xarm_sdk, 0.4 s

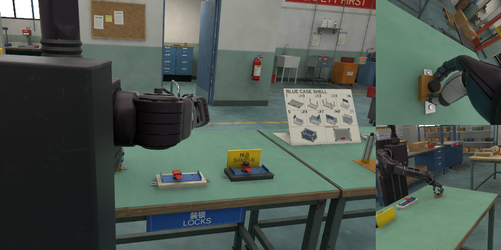R 549 55 31, 0 1 -100, 32 95 1, 36, tips 13 16 105, 20 64 106, 5 64 106, -9 34 55, -18 33 50. Base. Camera -447 -227 504, 95 1 -30, 3 -100 5
arm.set_servo_cartesian([548.8, 55.1, 30.5, 179.6, 0.1, 161.4])
arm.set_gripper_position(376)
arm.move_thumb(12.6, 15.5, 104.5)
arm.move_index(19.7, 63.7, 105.8)
arm.move_middle(5.3, 63.9, 105.5)
arm.move_ring(-8.6, 34.2, 55.2)
arm.move_little(-18.3, 32.9, 49.8)
base.move(0.0, 0.0, 0.0)

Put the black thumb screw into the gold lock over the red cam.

arm.set_servo_cartesian([548.9, 55.2, 30.5, 179.6, 0.2, 161.3])
arm.set_gripper_position(256)
arm.move_thumb(12.6, 20.5, 104.5)
arm.move_index(19.8, 56.6, 105.8)
arm.move_middle(5.3, 57.9, 105.5)
arm.move_ring(-8.9, 34.3, 54.8)
arm.move_little(-17.3, 33.0, 49.7)
